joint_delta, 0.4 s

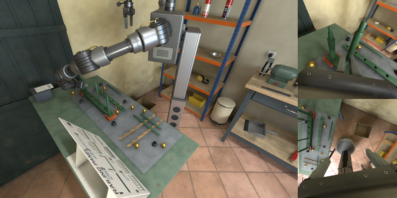R joints 156 17 -125 129 -41 42 -159, 361 -138 506, 0 0 -100, 0 -100 0, 110. L joints 70 34 -105 54 -30 52 35, 603 213 124, -3 -83 -56, -100 3 0, 11. Torso joints 905. Base. Camera -37 1026 710, 14 -79 -60, -98 -21 6

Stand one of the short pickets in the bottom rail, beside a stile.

L491488495476507510494489 B500500500
